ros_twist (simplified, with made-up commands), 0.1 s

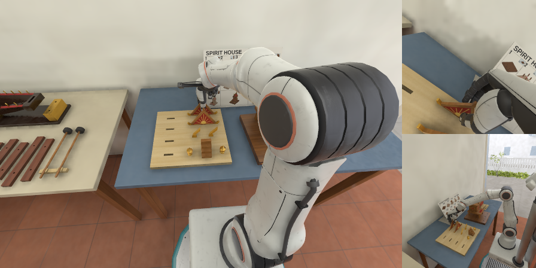R 649 99 67, 0 0 -100, 100 1 0, 20, tips 21 46 177, 34 88 178, 9 86 178, -14 57 94, -30 56 85. Base. Head -4 51. Camera 17 151 615, 63 -4 -78, -7 -100 0

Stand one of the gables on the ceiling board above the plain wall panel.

twist: {linear: {x: 0.000, y: 0.000, z: 0.000}, angular: {x: 0.00, y: 0.00, z: 0.00}}
gripper: {position: 0.012}
thumb: {thumb_x: 0.000, thumb_y: 0.019, thumb_z: 0.000}
index: {index_x: 0.000, index_y: -0.015, index_z: 0.000}
middle: {middle_x: 0.000, middle_y: -0.021, middle_z: 0.000}
ring: {ring_x: 0.000, ring_y: 0.000, ring_z: 0.000}
little: {little_x: 0.000, little_y: 0.000, little_z: 0.000}
cmd_vel: {linear: {x: 0.000, y: 0.000}, angular: {z: 0.00}}
head: {pan: 0.00, tilt: 0.00}
